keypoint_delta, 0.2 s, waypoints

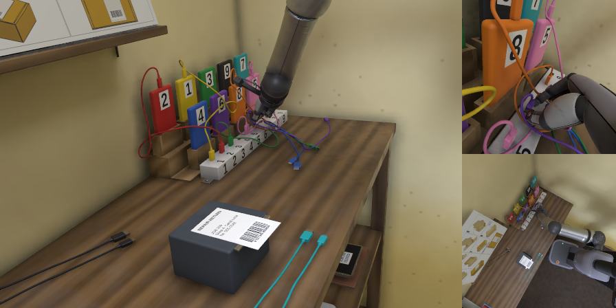R 41 362 1120, -45 85 29, 42 -8 91, 3, tips 15 30 105, 13 53 107, 6 38 53, -9 36 47. Base. Camera 419, -3 38 93, 100 8 0

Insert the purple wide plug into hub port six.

R502500503498499497495502489t497507498i501490497m500500500r500500501 B500500500
